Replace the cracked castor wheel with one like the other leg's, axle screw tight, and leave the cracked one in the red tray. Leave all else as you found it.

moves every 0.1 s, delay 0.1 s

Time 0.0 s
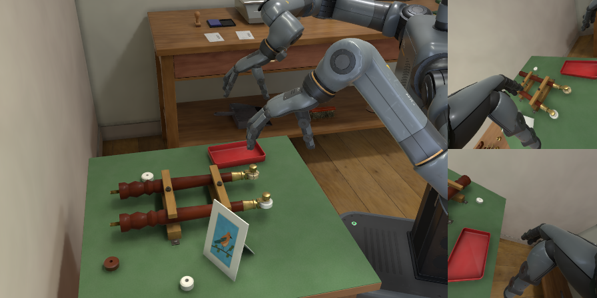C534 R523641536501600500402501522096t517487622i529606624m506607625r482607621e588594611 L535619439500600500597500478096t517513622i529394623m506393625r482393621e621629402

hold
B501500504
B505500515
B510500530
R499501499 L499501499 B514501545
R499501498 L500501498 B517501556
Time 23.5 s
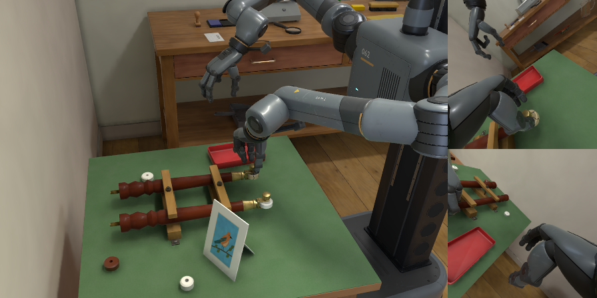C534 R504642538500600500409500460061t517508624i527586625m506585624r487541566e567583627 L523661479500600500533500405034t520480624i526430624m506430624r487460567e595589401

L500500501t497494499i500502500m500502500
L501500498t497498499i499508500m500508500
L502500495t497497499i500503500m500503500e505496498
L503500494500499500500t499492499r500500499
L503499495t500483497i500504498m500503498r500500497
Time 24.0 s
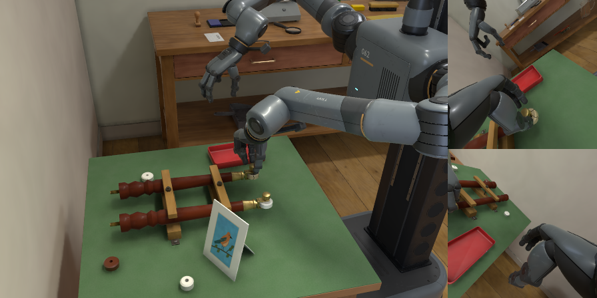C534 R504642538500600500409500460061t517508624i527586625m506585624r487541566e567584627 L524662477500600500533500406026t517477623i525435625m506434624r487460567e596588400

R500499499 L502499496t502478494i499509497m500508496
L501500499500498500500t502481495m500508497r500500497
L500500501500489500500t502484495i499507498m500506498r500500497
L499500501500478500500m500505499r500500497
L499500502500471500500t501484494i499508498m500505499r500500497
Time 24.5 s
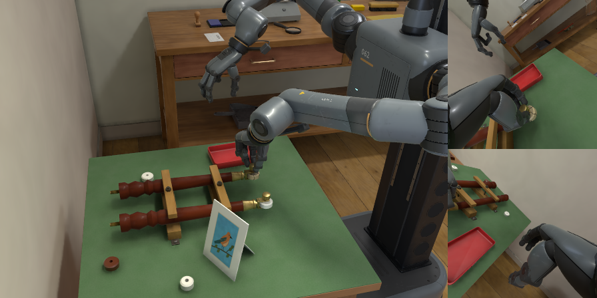C534 R504642538500600500408500460061t517508624i527586625m506585624r487541566e567584627 L525662475500600500540500408012t517467622i525439623m506439622r487460563e598587399

L500499502500469500500t502482494m500505499r500500497e508497497
L500499502500468500500t504481494m500506499e508516492
L499500501500461501500t506483495i500505499r500499498e505536490
L498499500500454501500t508481494m500508498r500499498e496538496
L498498500500457501500t510481494m500508497
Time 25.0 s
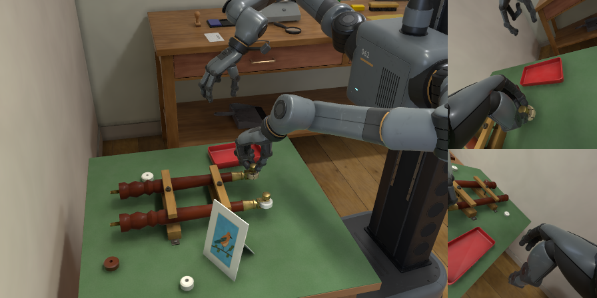C534 R504642538500600500409500460061t517508624i527586625m506585624r487541566e567584627 L525661476501600500589499455010t511467622i525442623m506438624r487459558e601596396

L498497500500466501500t512481494m500509496r500499499
L498496499500479501500t514479493i500505499m500512495
L498495498500491501500
Lt517478493i500503499r500499499
Lt510479493i499507497m500508497
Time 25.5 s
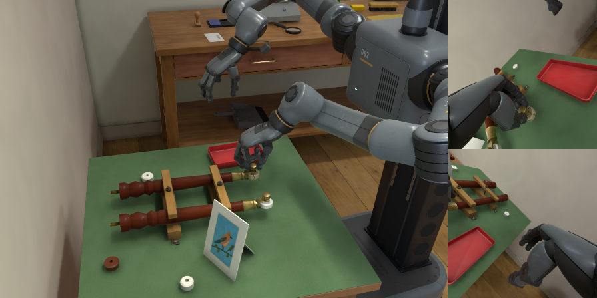C534 R504642538500600500408500460061t517508624i527586625m506585624r487541566e567584627 L524661476500600500600500495010t514467623i525441624m506440623r487458557e597599398

Lt503483494i499511496m500506498
L500500501t499485494m500505498
R501500501 Lt498485495m500504498
L500500501t498487496i499511497m500503499
Lt499491497i499508497m500502499
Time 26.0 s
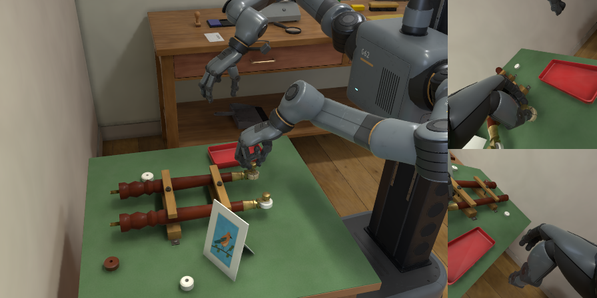C534 R504642538500600500409500460061t517508624i527586625m506585624r487541566e567584627 L524660476499600500600501496010t521466623i525438625m506441623r486457556e597599398

Li499507498
L500498501t500490497m500502499
R500500499500501500500 L500495501t500489497
R501500497500503500500 L500491500t500487496i499508498m500503499
R502501493500505500500 L500488499
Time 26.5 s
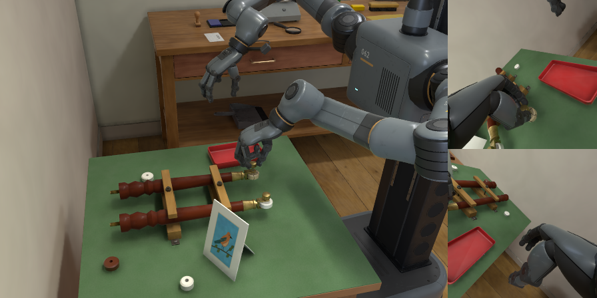C534 R504642538500600500408500460061t517508624i527586625m506585624r487541566e567584627 L524659477500600500600500496011t519467623i525439625m506440623r486457556e597599398

R504503488500508499500 L501486498i499508497m500504498
R505504482500512500500 L503484493500501499500t501489496
R507504477500515500500 L507485485500502499500
R509504474500517500500 L511488477500504500500
R509504473500518500500 L516491468500506500500t500487496e543486486
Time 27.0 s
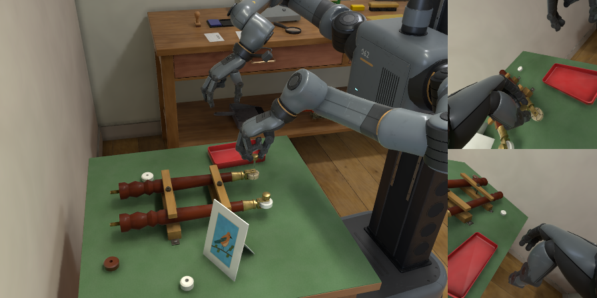C534 R507644529501600500402501481061t517508624i527586625m506585624r487541566e552589619 L526651472500600500600500494011t518467623i525439624m506440623r486457556e606593395

R508504476500517501500 L518493465500506500500e547495487
R506503483500512501500 L513496476500505500500i499508498e533522489
R504502490500507500500 L508499485m500505498e520541491
R502501495500505500500 L505500489500501499500t502486495i499509497m500506498e512541495
R501501496500504500500 L504499489500501500500
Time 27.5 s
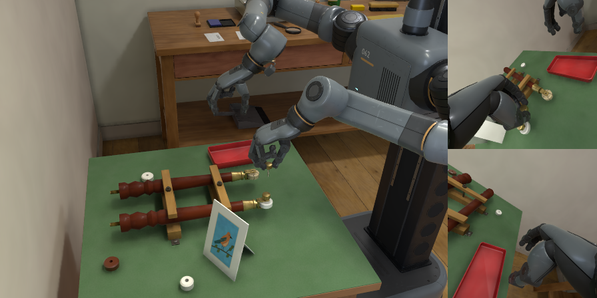C534 R510646519500600500400500503061t517508624i527586625m506585624r487541566e542592608 L533649459500600500599500485011t517466623i525439625m506440624r486457556e621600390

R502501494500504500500 L505499489500502500500t501487496e511528500
R503501494500504500500 L506498489500502500500t501485495i499509497e511535501
R502501493500504500500 L506500488500501500500t502482494i499510497m500507497e511526502
R502501492500505500500 L506499487499502500500t502480493i499511496m500508496e514519501
R504503487500509500500 L511501478500504500500t502482494m500508497e526520502
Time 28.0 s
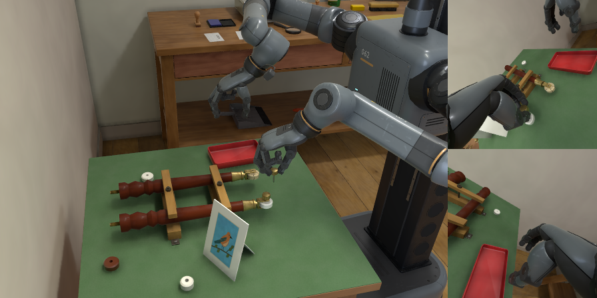C534 R511646516500600500401500512061t517508624i527586625m506585624r487541566e537593602 L536648452500600500598500482010t517466623i525439625m506440624r486457556e629617389

R507505479500515500500 L517504465500505500500t501488496i499508497m500505497e542506501
R509505474500518500500 L520508459500506500500t501487496m500506498e548488501
R510504473500518500500e485499455 L520512459500507500500t502485495i499509497e545484504
R509505475500518500500e489492455 L517516466500506499500t502482494i499511497m500508497e536491505
R508505476500518500500e493491456 L514517473499505499500i499511496
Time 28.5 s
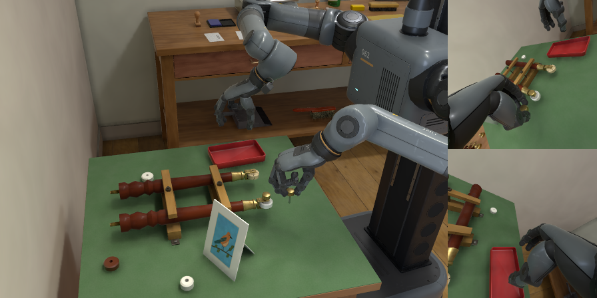C534 R515649504500600500409500541061t517508624i527586625m506585624r487541566e529594580 L545652433500600500596500471010t517466623i525439624m506440624r486457556e652615391

R508505475500518500500e495495457 L509514480499503500500t502484494i499510496
R508505475500518500500e498495458 L506509488500502500500t501490497i499507498m500505498
R509505475500518500500e501494459 L503504494
R509505475499518500500e504494459 Lt501489497
R509504474499518500500e506494460
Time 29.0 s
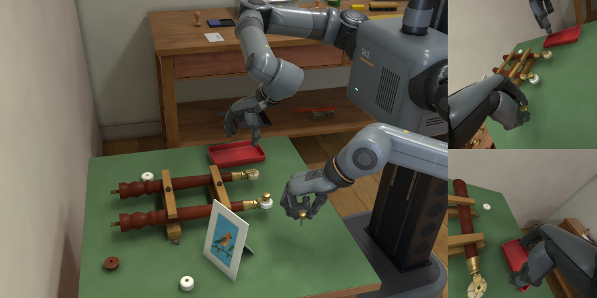C534 R519652490500600500428500570061t517508624i527586625m506585624r487541566e528591557 L548658426500600500594500467011t517467623i525439625m506440624r486457556e657616392

R508505475500518500500e507498464
R508507476500517500500e509499465 L501500500t501490497m500504498
R508510479500515500500e510498469 Li500506498
R506512484499511500500e508500477 Lt501491497
R503513489499507500500e506500485
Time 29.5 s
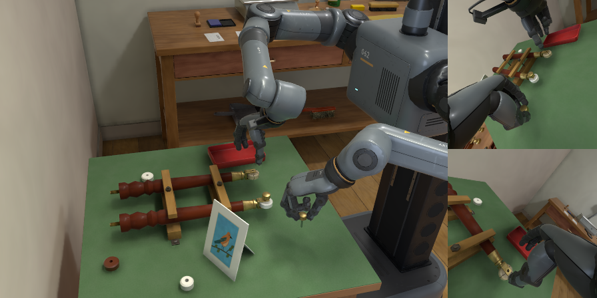C534 R523655478500600501452499588061t517508624i527586625m506585624r487541566e532590541 L549658425500600500594500467011t517467623i525439625m506440624r486457556e657616392

R501512495499504500500e505496489
R501509499e503495495 Lt501488497i499507498
R501505500 Lt501487496m500505498
hold
Lt501488496
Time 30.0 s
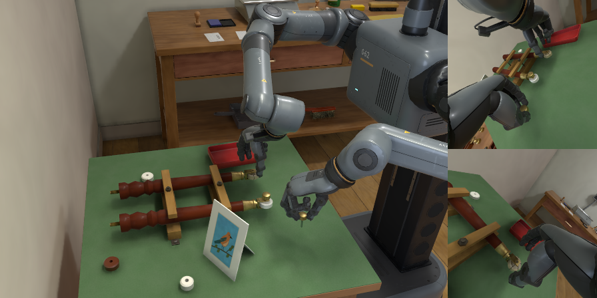C534 R524661475500600500458500591061t517508624i527586625m506585624r487541566e534589536 L549658426500600500594500467011t517467623i525439625m506440624r486457556e657616392

hold
Lt501489497
hold
hold
R500503500t500503500i500496500m500496501
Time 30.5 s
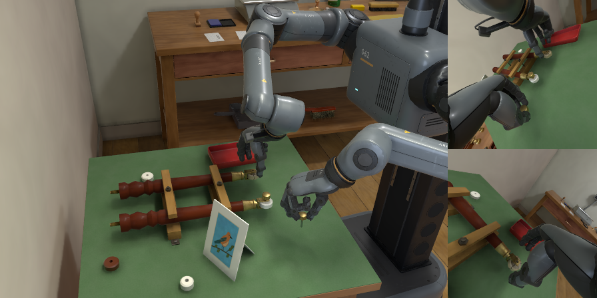C534 R524661475500600500458500591061t517508624i527586625m506585624r487541566e534589536 L549658426500600500594500467011t517467623i525439625m506440624r486457556e657616392

R500507501m500495501e501499497 Lt502490497m500504498
R500511501i500496500m500495500e503495495
R501512501t500503500i500495500m500494500e504494493
R501511500i500495500m500494500e503497495 Lt501490497
R501509500t500503500i500495500m500495500e502499496
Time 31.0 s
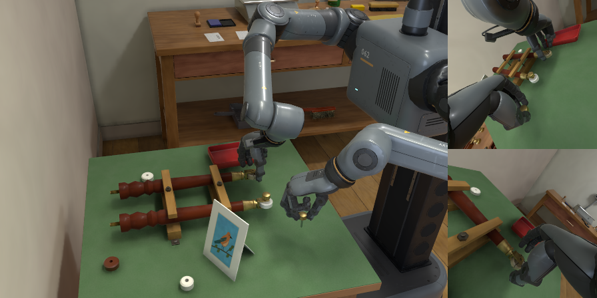C534 R524666476500600500458500591051t517511624i527580625m506578625r487541566e535588534 L549658426500600500594500467011t518467623i525439625m506440624r486457556e657616392

Rt500503500i500495500m500494500e501499498
R500501500500499500500t500504500i499495500m500494500
Rt500504500i499495500m500494500
Rt500505500i499494500m500494500
Rt500505500i499494500m500494500
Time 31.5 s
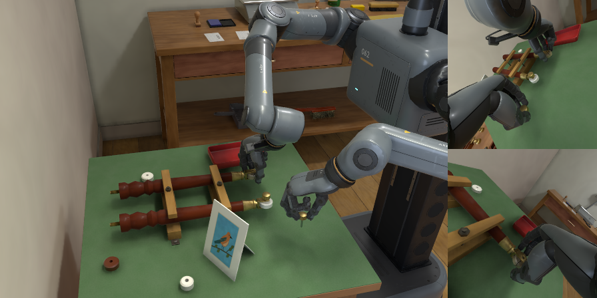C534 R525668475500600500457500590036t517517624i526571625m506568625r487541566e535587533 L549658426500600500594500467011t517467623i525439625m506440624r486457556e657616392

Rt500506500i499494500m500494500
R500499501500499500500t500506500i499494500m500494500
Rt500502500i499494500m500499500
R502500501t499503499i500498499m500498499
R506500501t500510498i500496499m500495498r500500499
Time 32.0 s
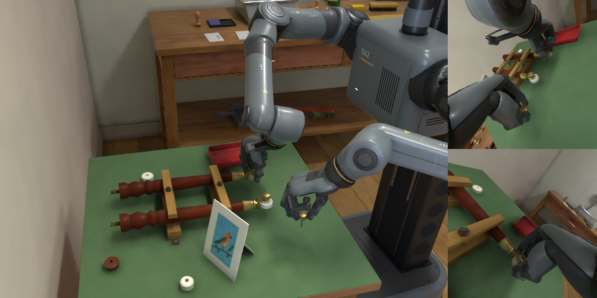C534 R525668476500600500457500590027t517520624i525564625m506564625r487541566e535587533 L549658426500600500594500467011t517467623i525439625m506440624r486457556e657616392

R512500503t501517496i500494498m500492497r500500497
R517499504500501500500
R520499505500500500500t501516497i499493498m500492497r500500497e502492500
R520499507500498500500t501515497r500500497e504486499
R514498509500495500500e502486504
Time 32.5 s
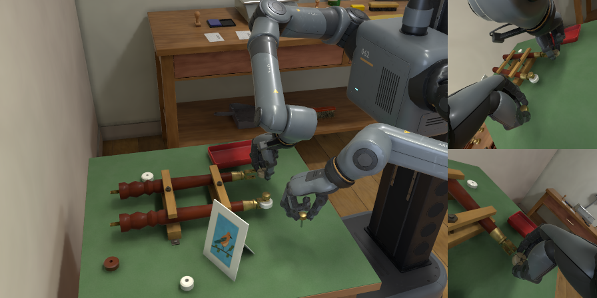C534 R533667478500600500456500590025t517522624i525564625m506563625r487541563e535585534 L549658426500600500594500467011t517467623i525439625m506440624r486457556e657616392

R506497511500491499500r500500497e499489509
R498496514500487499500
R492495516501484500500t501517496i499492497m500491496r500501497
R489495517501483500500t502519496i499491497m500490496
R488496517500482500500t502521495i499490497m500489496r500501498
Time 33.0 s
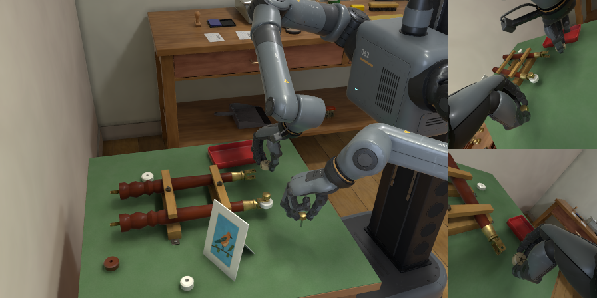C534 R533665486500600500435500576024t517522624i525564625m506563625r487541558e535577542 L549658426500600500594500467011t517467623i525439625m506440624r486457556e657616392

R488497517500482500500r500501498
R488498517500482500500
R488499516500482500500t502520495r500501499
R488500517501482500500e497496530
R488499517500482500500e498498531
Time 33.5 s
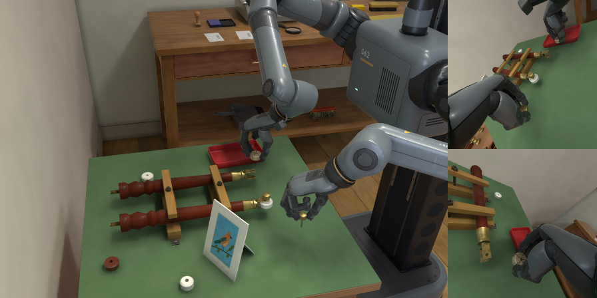C534 R527665494500600500414500552024t517523624i525564625m506563625r486543556e534572554 L549658426500600500594500467011t517467623i525439625m506440624r486457556e657616392

R488499517500482500500
R488500517500482501500
R488500517500482501500
R488499517500482500500
R488499517500483500500
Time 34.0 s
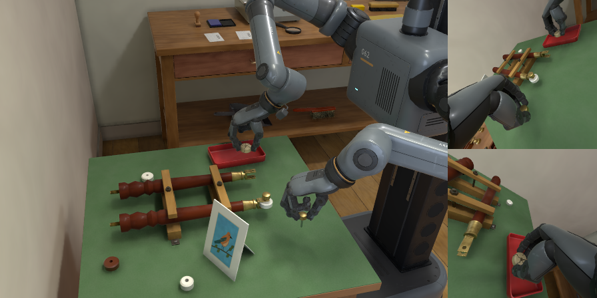C534 R519665504500600500401500516024t517523624i525564625m506563625r486543556e535570576 L549658425500600500594500467011t517467623i525439625m506440624r486457556e657616392

R490500515500485500500
R492500512500487500500
R494501509500491500500
R496501506500494500500
hold
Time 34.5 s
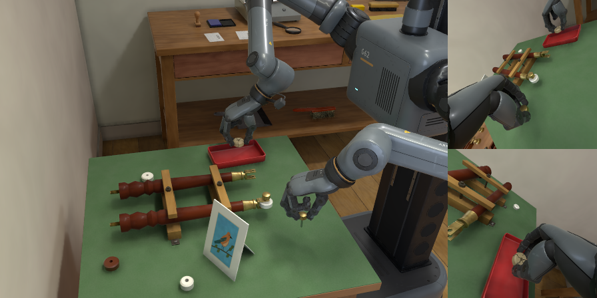C534 R515665510500600500400500494024t517523624i525564625m506563625r486543556e538570588 L549658426500600500594500467011t517467623i525439625m506440624r486457556e657616392

hold
hold
hold
Lt500490497
hold
hold
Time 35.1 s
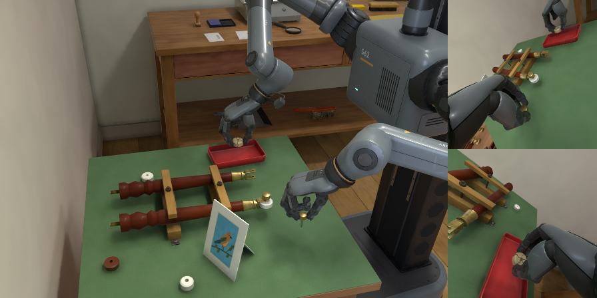C534 R515665511500600500400500494024t517523624i525564625m506563625r486543556e538570588 L549658426500600500594500467011t517467623i525439625m506440624r486457556e657616392

R500503500
R500508500
R500513500
R500516500
R500517500
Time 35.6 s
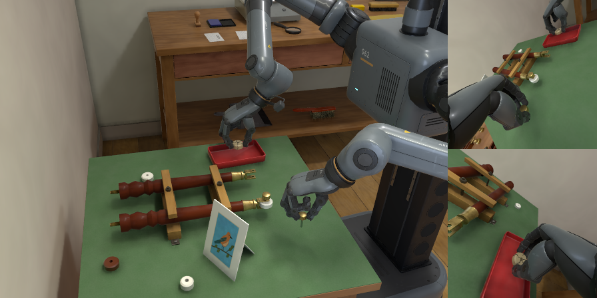C534 R515668510500600500400500494024t517523624i525564625m506563625r486543556e537571587 L549658426500600500594500467011t516467623i525439625m506439624r486457556e657616392

R500516500
R500511501
R500505500
R501502500
hold
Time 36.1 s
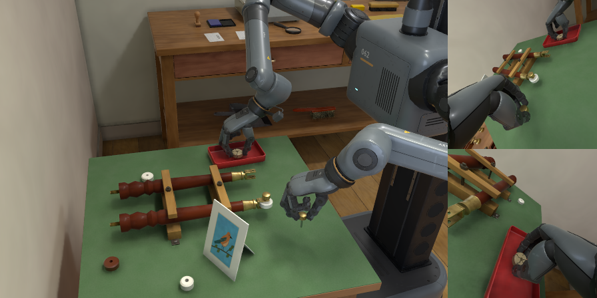C534 R515675510500600500400500494024t517523624i525564625m506563625r486543556e535575584 L549658426500600500594500467011t516467623i525439625m506439624r486457556e657616392

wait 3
Rt501515497i499493498m500492497
R500500500500499500500t500505499i500498499m500497499
Rt500499500i500501500m500501500
R500499500t500499500i500501500m500501500
R500495500t500499500i500502500m500502500
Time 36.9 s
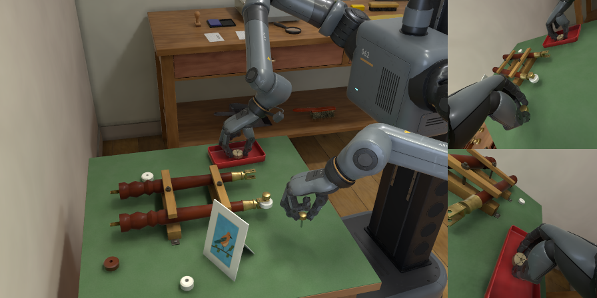C534 R515675510500600500400500493027t517521624i525565625m506564626r486543556e535575584 L549658426500600500594500467011t516467623i525439625m506439624r486457556e657616392

R500489500t500498500i500502500m500502500
R499481500t500495500i501507500m500507500r500499502
R496474499t500491500i501512500m500514499r500499505
R489473495t500488500i501516500m500517499r500499505e508487503
R480478491t500490500i501513500m500514499r500499505 Lt502490497m500504499
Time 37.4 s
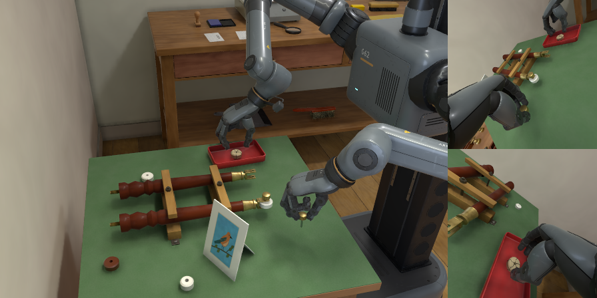C534 R514666510500600500400500493044t517514624i526575625m506575625r487542559e537571588 L549658426500600500594500467011t516467623i525439625m506439624r486457556e657616392

R469487486t500495500r500499505
R460496482500501500500t500499500r500499505
R454501480t500501500
R452503478
R452504478 Lt502491497
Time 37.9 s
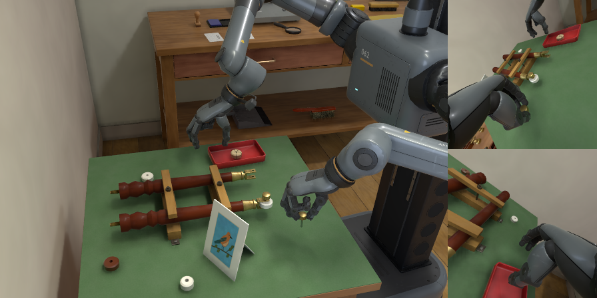C534 R494662501501600500400501494061t517507624i527585625m506586624r487540566e535572582 L549658426500600500594500467011t517467623i525439625m506440624r486457556e657616392

R452504478
R452503478
R453504479
R455506480 Lt501489497i499508497
R459507482500500501500
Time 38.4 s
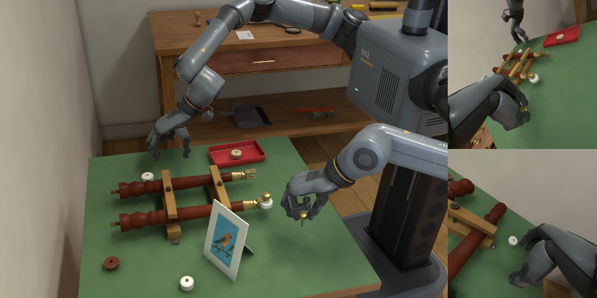C534 R465664488501600500400501494061t517508624i527585625m506586624r487540566e529585564 L549658426500600500594500467011t518467623i525439625m506440624r486457556e657616392

R468510486
R478511490 Lm500504498
R488510495
R495508499
R499505500
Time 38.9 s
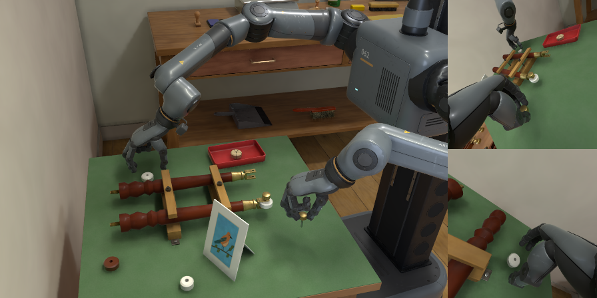C534 R455669484501600500400501494061t517508624i527585625m506586624r487540566e528593555 L549658426500600500594500467011t517468623i525440624m506440624r486457556e657616392

hold
R501500499
hold
hold
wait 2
R499503500t500501500i500498500m500497500
